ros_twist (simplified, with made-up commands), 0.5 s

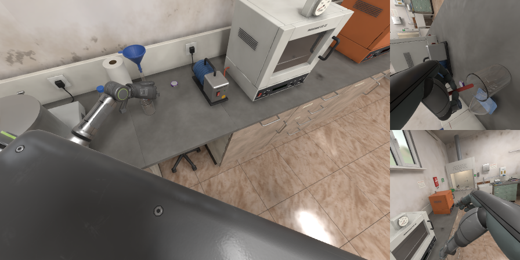R 613 -432 603, 72 33 -61, 59 -76 29, 114, tips 18 -13 147, 25 124 148, 5 125 149, -15 125 145, -33 123 122. L 645 501 114, 69 44 -57, -39 89 22, 0, tips 21 -43 128, 23 -66 130, 7 -54 74, -12 -51 66, -26 -50 60. Camera 120 24 752, 50 19 -85, 36 -93 0

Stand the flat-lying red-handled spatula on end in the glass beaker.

right_twist: {linear: {x: 0.000, y: -0.001, z: 0.000}, angular: {x: 0.00, y: 0.00, z: 0.00}}
right_gripper: {position: 0.114}
right_thumb: {thumb_x: 0.000, thumb_y: 0.000, thumb_z: 0.000}
right_index: {index_x: 0.000, index_y: 0.000, index_z: 0.000}
right_middle: {middle_x: 0.000, middle_y: 0.000, middle_z: 0.000}
right_ring: {ring_x: 0.000, ring_y: 0.000, ring_z: 0.000}
right_little: {little_x: 0.000, little_y: 0.000, little_z: 0.000}
left_twist: {linear: {x: -0.001, y: 0.000, z: -0.019}, angular: {x: 0.00, y: 0.00, z: 0.00}}
left_gripper: {position: 0.000}
left_thumb: {thumb_x: 0.000, thumb_y: 0.000, thumb_z: 0.000}
left_index: {index_x: 0.000, index_y: 0.000, index_z: 0.000}
left_middle: {middle_x: 0.000, middle_y: 0.000, middle_z: 0.000}
left_ring: {ring_x: 0.000, ring_y: 0.000, ring_z: 0.000}
left_little: {little_x: 0.000, little_y: 0.000, little_z: 0.000}
